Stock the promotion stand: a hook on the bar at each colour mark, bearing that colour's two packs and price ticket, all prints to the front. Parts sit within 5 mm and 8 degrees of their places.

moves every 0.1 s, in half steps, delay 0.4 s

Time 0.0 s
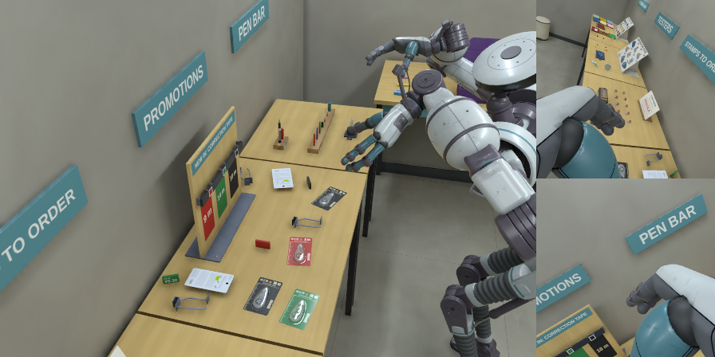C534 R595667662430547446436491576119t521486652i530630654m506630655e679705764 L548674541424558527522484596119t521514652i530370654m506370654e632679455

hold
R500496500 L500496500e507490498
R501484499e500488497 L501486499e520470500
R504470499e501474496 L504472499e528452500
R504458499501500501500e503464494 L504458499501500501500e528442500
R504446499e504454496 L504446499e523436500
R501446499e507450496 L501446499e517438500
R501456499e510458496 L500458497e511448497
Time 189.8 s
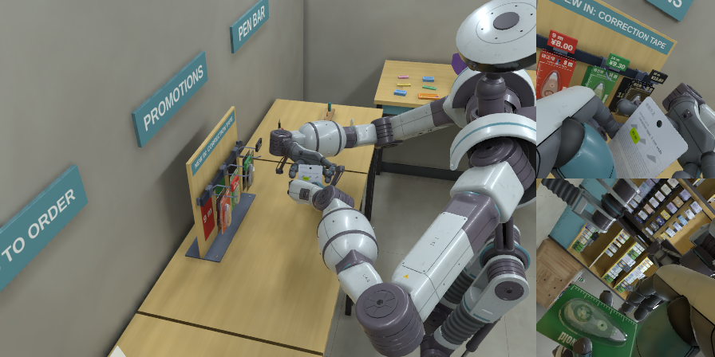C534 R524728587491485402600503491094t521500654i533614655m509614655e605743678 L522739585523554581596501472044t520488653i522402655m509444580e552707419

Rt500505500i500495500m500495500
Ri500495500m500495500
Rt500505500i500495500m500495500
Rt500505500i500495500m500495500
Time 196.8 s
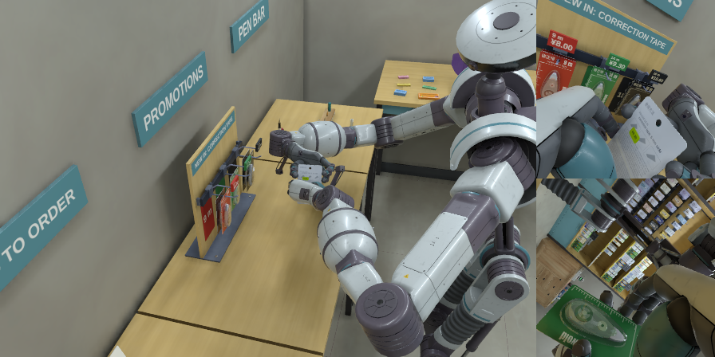C534 R523729588491484402600503491074t521511653i534605655m509605655e605743678 L522739585523554581596501472047t520490653i521399655m509444580e552707419

Lm500499504
hold
hold
hold
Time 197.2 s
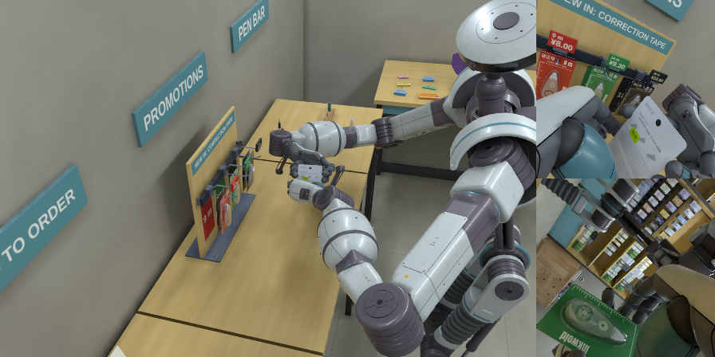C534 R523729588491484402600503491074t521511653i534605655m509605655e605743678 L522739585523554581596501472062t521499653i521386655m509446589e552707419

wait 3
R505500527499506499500 L497492483t500501500i500499500
R514500552496514499500 L494484461499498501500
R531488563489530497500 L496474438497500503500
R546474553482546496500 L502470426494502509500
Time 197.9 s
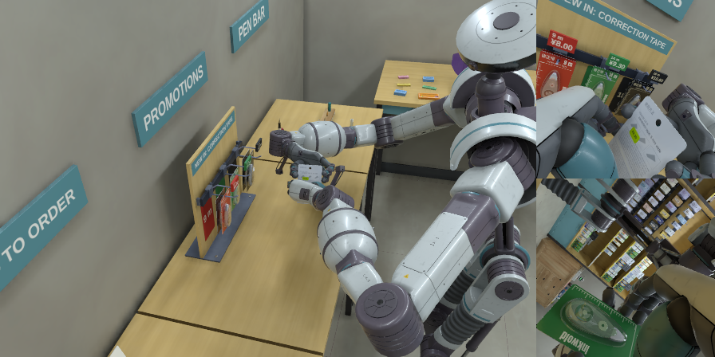C534 R523729588491484402600503491074t521511653i534605655m509605655e605743678 L522739585523554581596501472064t521500653i521385655m509445592e552707419

R557458536474556495500e662506565 L498472410489504517500
R560446519469558492500e664478572 L493480398482504524500
R554442502467560488500e653454569 L480492391478504532500
R545444488469562484500e640452554 L468506392474506536500
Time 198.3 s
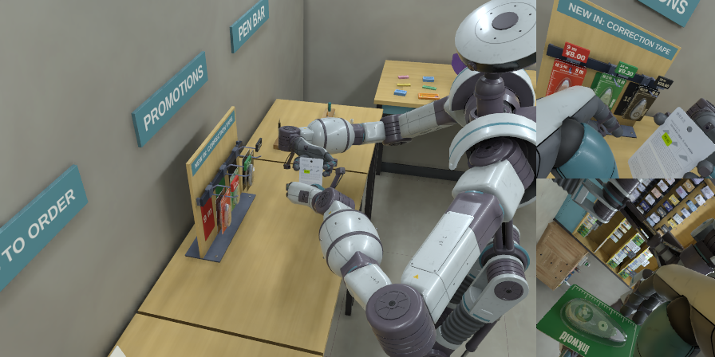C534 R526727598476479405597500475074t521511653i534605655m509605655e615744684 L520735575522556580596502472066t521501653i521384655m509445592e556701413

R529454481470560479500e619482521 L460518395472508537500
R514466477471558475500e600524486 L454526398472508540500
R494480477478556471500e576550462 L450532402472506540500
R476494479488550466500e546560453 L447536405471506542500
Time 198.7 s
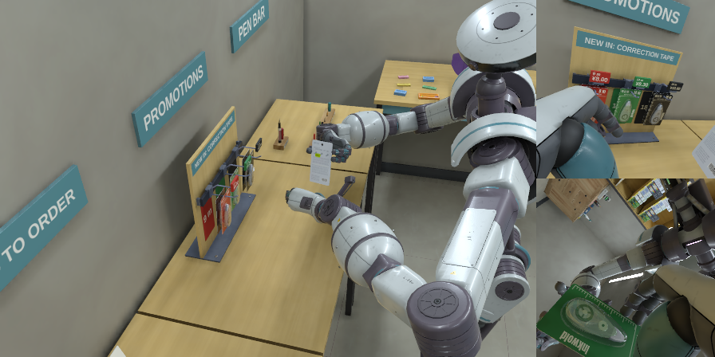C534 R536715601437465430577484439074t521511653i534605655m509605655e648740699 L517732553511569571593517469066t521501653i521384655m509445592e570686399

R457506484504542465500e502532474 L446538412471506542500
R445518488516534463500e462492508 L446544417471506539500
R445520494525524468500 L454536433477504533500
R450522497528514474500 L464532448482504527500
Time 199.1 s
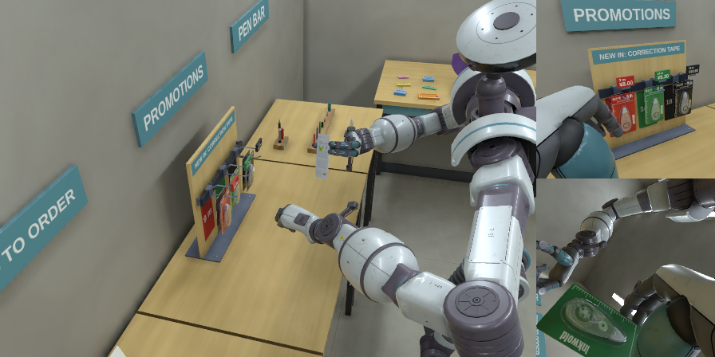C534 R536709598409472468541460418074t521511653i534605655m509605655e669742699 L506738531491583556583537459066t521501653i521384655m509445592e583678391

R455522498529510475500e423426548 L470528457483504526500
R449526498526512473500 L470526457481504529500
R439536497524514470500 L471526458481504529500
R422544497518520470500 L474522467485502521500
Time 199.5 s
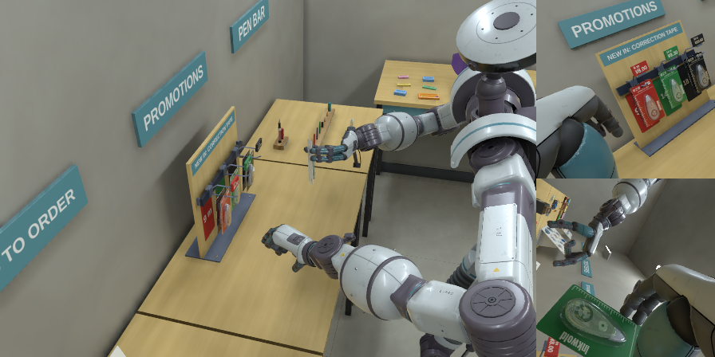C534 R525713597401497488513465407074t521511653i534605655m509605655e664742698 L495747514470586541570549448066t521501653i521384655m509445592e589675389

R407554499514524469500 L483516478489502514500
R400562500514526469500t501507500i499497500
R398560505514526471500
R405554506514520477500
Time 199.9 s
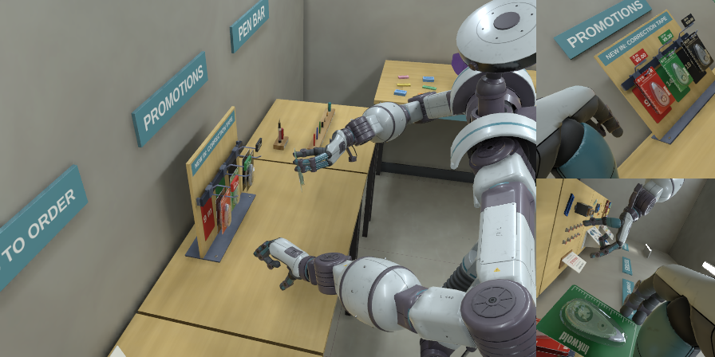C534 R513721597401517499498482402074t521511653i534605655m509605655e647731705 L488752505454584530558554439066t521501653i521384655m509445592e590674388

R421544507511514483500 L500500500
R442530508505508489500
R465518508
R486508503
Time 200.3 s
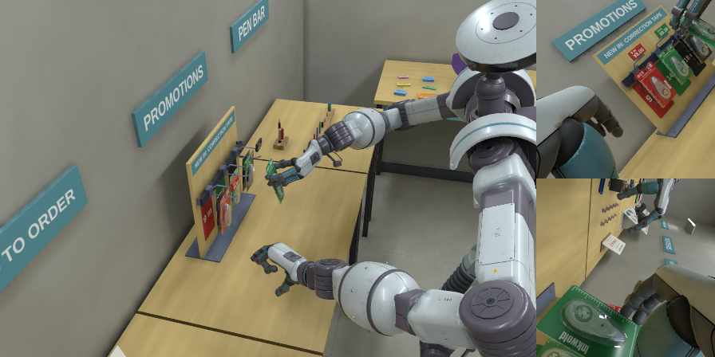C534 R492734599409536519477494403074t522511653i533605655m509605655e625734697 L486754503451583528556554437066t521501653i521384655m509445592e590675388

hold
R500500500
hold
hold
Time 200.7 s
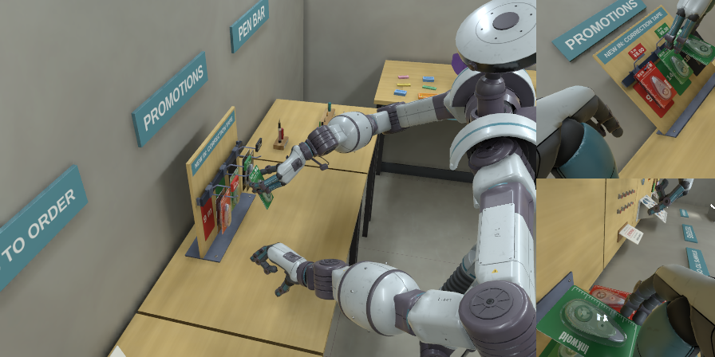C534 R481740600412541525472500404074t522511653i533605655m509605655e614734691 L486754503451583528556554437066t521501653i521384655m509445592e590675388

R493502499499498501500
R489504497497496503500
R487504499499496501500
R489506500
R489506503
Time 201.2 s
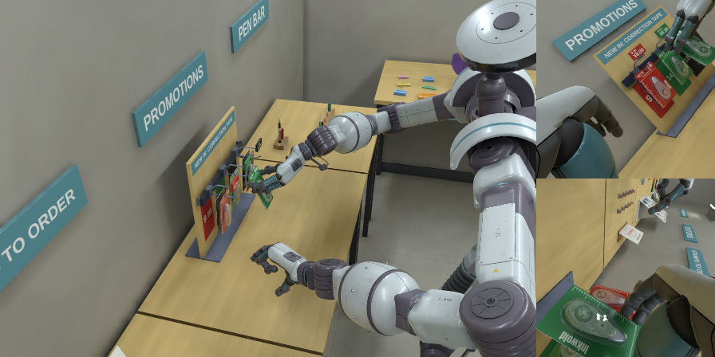C534 R481741600412541525472500404074t522511653i533605655m509605655e613734691 L486754503451583528556554437066t521501653i521384655m509445592e590675388

R490506502
R492504503
R494504503
R496502501
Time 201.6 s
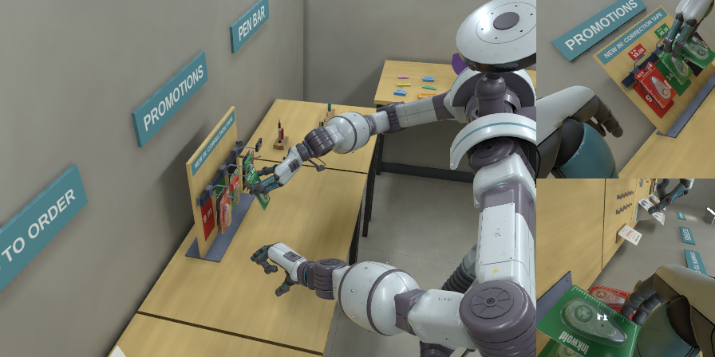C534 R479741600411540523474498403074t522511653i533605655m509605655e612734691 L486754503451583528556554437066t521501653i521384655m509445592e590675388

hold
R500500500
hold
R499502501501500504500
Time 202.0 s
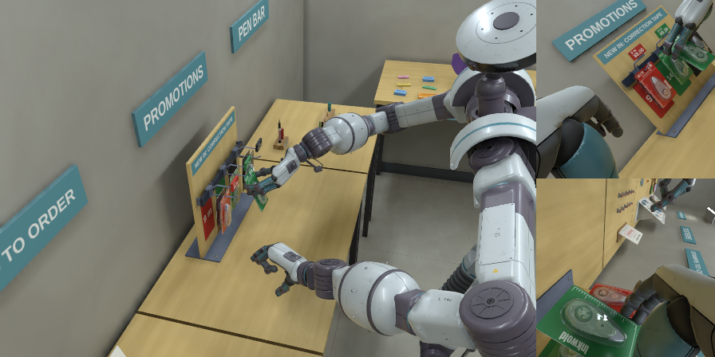C534 R477743601411541523474498403074t522511653i533605655m509605655e612734691 L486754503451583528556554437066t521501653i521384655m509445592e590675388

R489508503503498514500
R482516505506498523500t499507500i501497500
R479516507509500528500
R478514509510500530500
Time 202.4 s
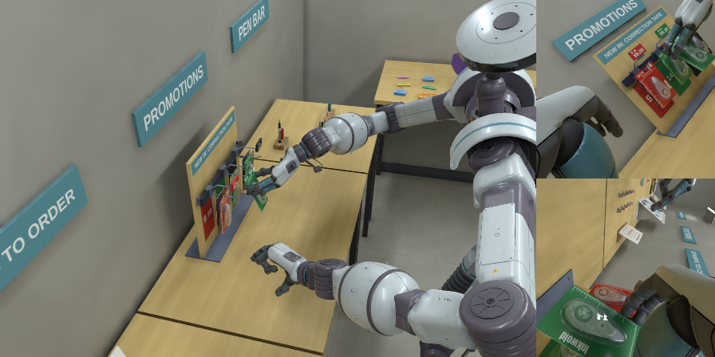C534 R477743601411540523474498403074t522511653i533605655m509605655e612734691 L486754503451583528556554437066t521501653i521384655m509445592e590675388

R475512509509500531500
R473510508509500531500
R473512508509500531500
R475510506509500528500
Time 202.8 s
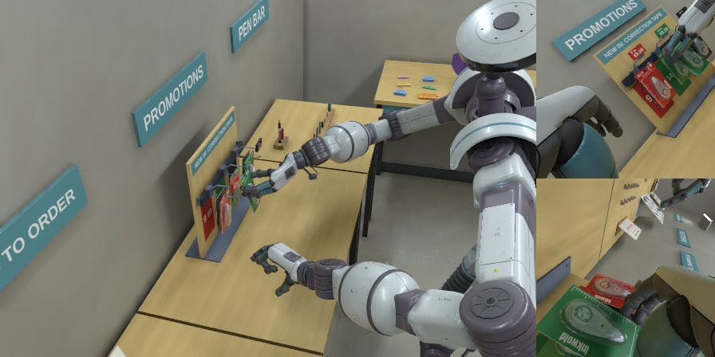C534 R472745602406524524475499403074t521511653i534605655m509605655e615741687 L486754503451583528556554437066t521501653i521384655m509445592e590675388

R483510506506500520500
R492506503504502513500
hold
R500504500
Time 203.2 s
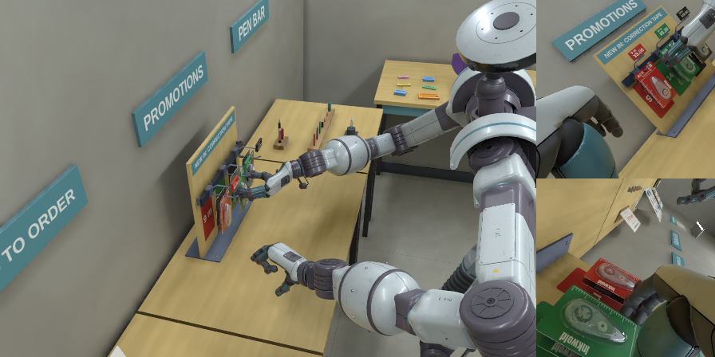C534 R466746604403502524476500403074t521511653i534605655m509605655e619752679 L486754503451583528556554437066t521501653i521384655m509445592e590675388

Rt502507500i499497500m500496499
hold
hold
R500502500t501505500i500498500m500497500
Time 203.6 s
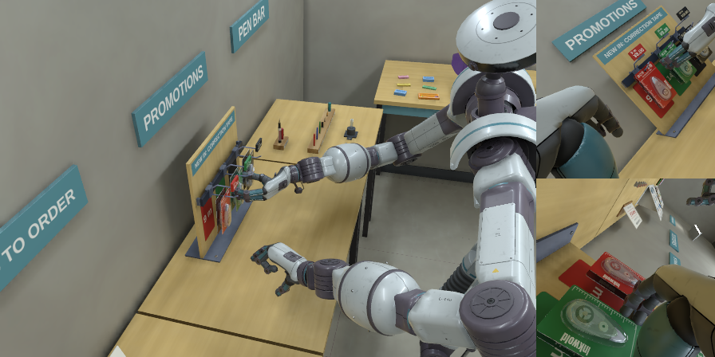C534 R465746604403494525475501403074t520511653i534605655m509605655e622759672 L486754503451583528556554437066t521501653i521384655m509445592e590675388

Rt500501500i500499500m500499500
Rt500499500i500501500m500501500
hold
Rt501499500i500501500m500501500
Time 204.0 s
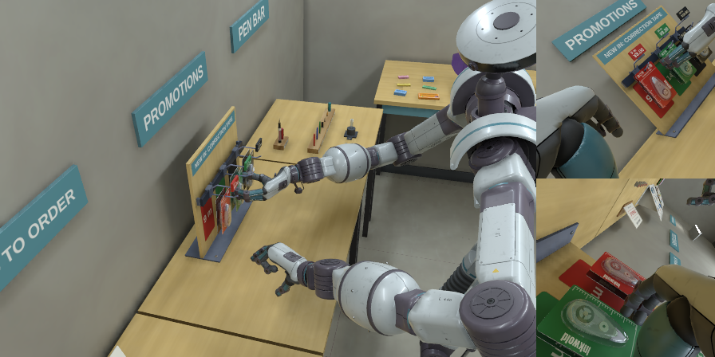C534 R465746604403494525475501403074t520511653i533605655m509605654e622759672 L486754503451583528556554437066t521501653i521384655m509445592e590675388

Ri500501500m500501500
Rt501496500i500504500m500504500
Rt501492500i500507500m500507500
Rt501492500i500508500m500508500
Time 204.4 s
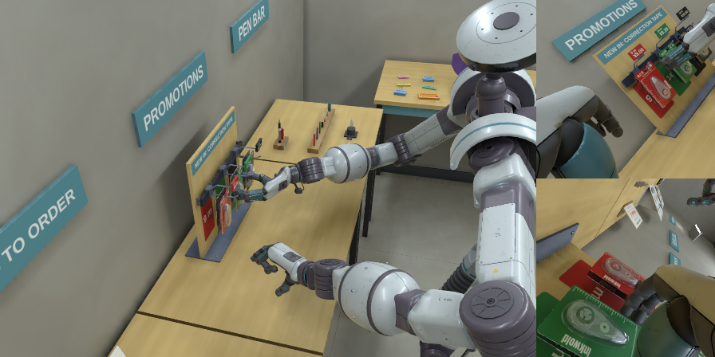C534 R465747604403494525475501403077t519509653i533606655m509607654e622759672 L486754503451583528556554437066t521501653i521384655m509445592e590675388

Rt501495500i500505500m500505500
hold
hold
hold
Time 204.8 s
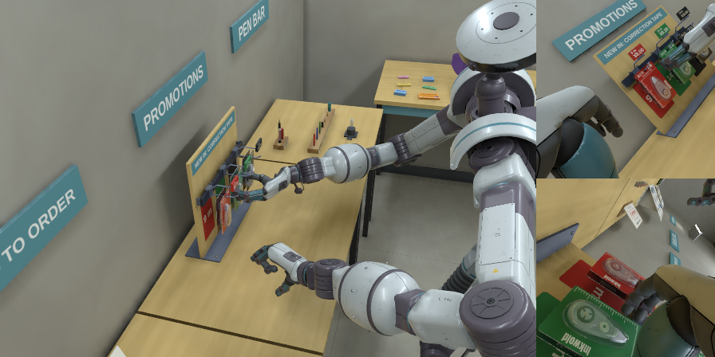C534 R465747604403494525475501403089t521503653i534612655m509612654e622759672 L486754503451583528556554437066t521501653i521384655m509445592e590675388

hold
R520500494t500499500i500501500m500501500
R542500488
R568500485497500497500i500501500
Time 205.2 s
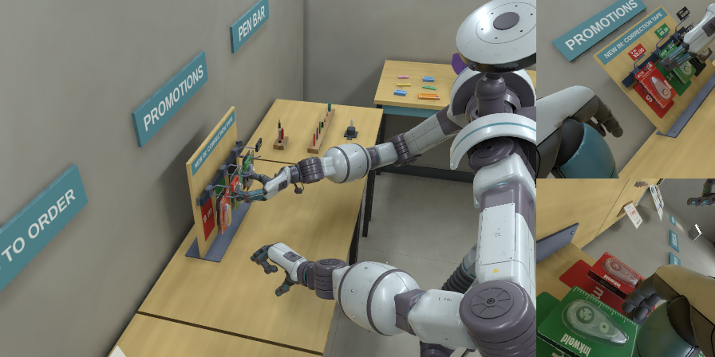C534 R465747604403494525475501403095t521500653i534615655m509615654e622759672 L486754503451583528556554437066t521501653i521384655m509445592e590675388

R583500489493502496500
R599500501483506492500
R606500517473510488500
R604500542466512484500
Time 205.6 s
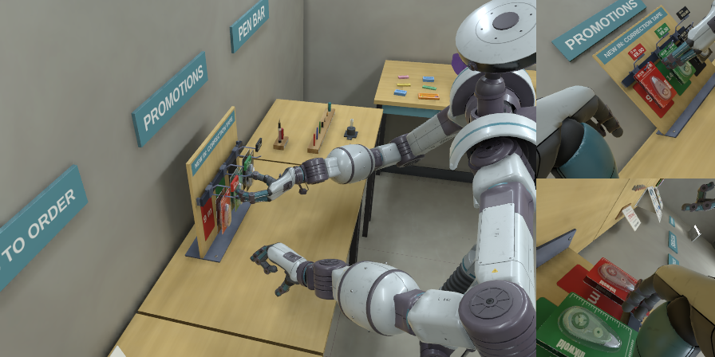C534 R471747603403494525475500403097t521499653i534616655m509616654e625760672 L486754503451583528556554437066t521501653i521384655m509445592e590675388

R599502562462514482500
R589502578459516480500e615508502
R581502589457516481500e608496507
R572504598457518481500
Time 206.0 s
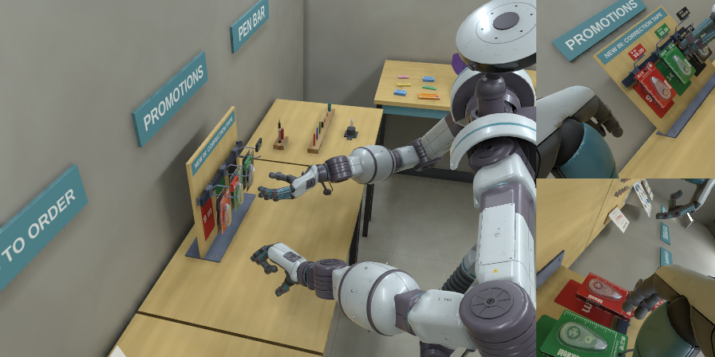C534 R492747604404506529470488405097t521499653i534616655m509616654e643765673 L486754503451583528556554437066t521501653i521384655m509445592e590675388

R568504602459518480500
R563504605457516478500
R557504608457516478500
R553506612457518478500
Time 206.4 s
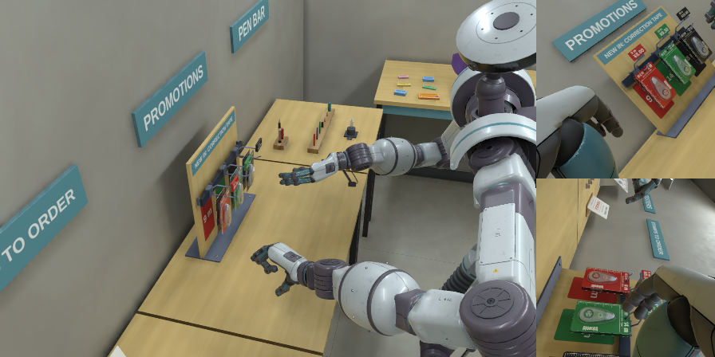C534 R511748621410529533458466416097t521499653i534616655m509616654e666766675 L486754503451583528556554437066t521501653i521384655m509445592e590675388

R550504615457518478500
R549504617457518478500
R546504617456518477500
R542506615453518477500
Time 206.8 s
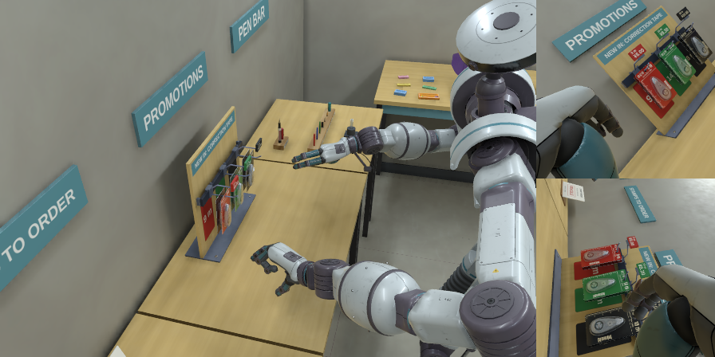C534 R524750642420553529443451434097t521499653i534616655m510616654e684756684 L486754503451583528556554437066t521501653i521384655m509445592e590675388

R536504607457516478500
R524504582467514482500
R514500552479510488500
R506502525489506495500
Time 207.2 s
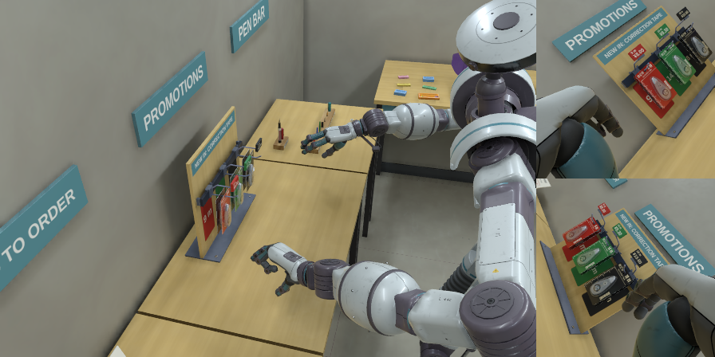C534 R535752666434573517428444459097t521499653i534616655m509616654e698738694 L486754503451583528556554437066t521501653i521384655m509445592e590675388

hold
R500500500
hold
hold
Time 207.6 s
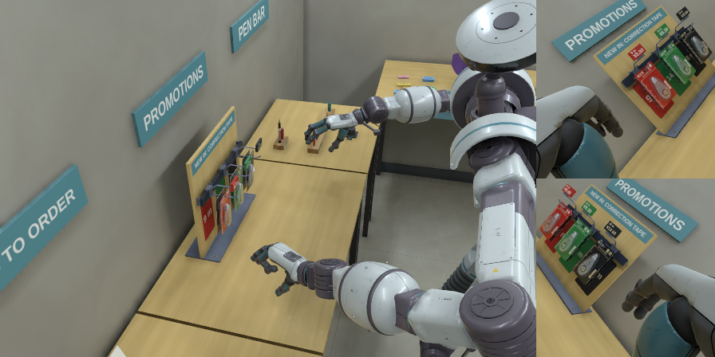C534 R540753680443582504419446478097t521499653i534616655m509616654e704719704 L486754503451583528556554437066t521501653i521384655m509445592e590675388

hold
hold
hold
hold
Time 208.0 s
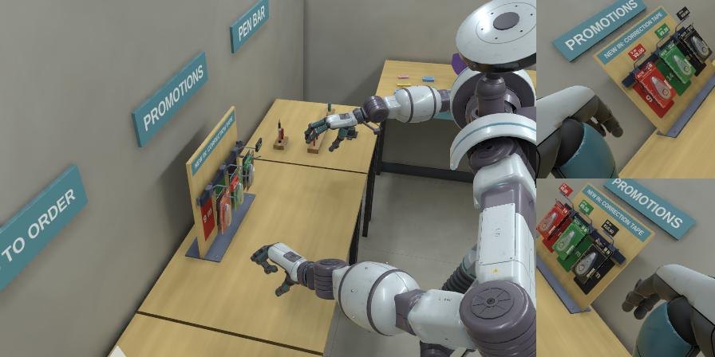C534 R540753680443582504419445479097t521499653i534616655m509616654e704719704 L486754503451583528556554437066t521501653i521384655m509445592e590675388

hold
hold
hold
hold
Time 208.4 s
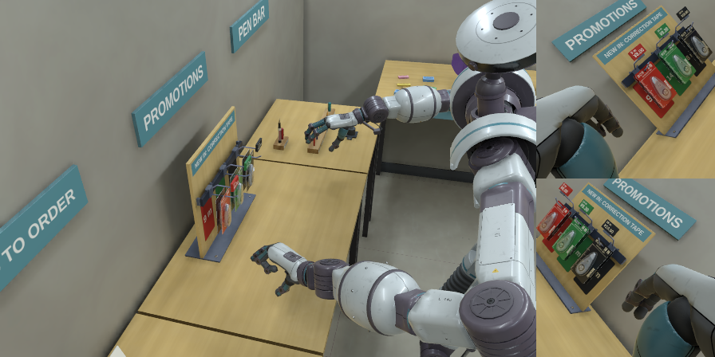C534 R540753680443582505419445479097t521499653i534616655m509616654e704719704 L486754503451583528556554437066t521501653i521384655m509445592e590675388

hold
hold
hold
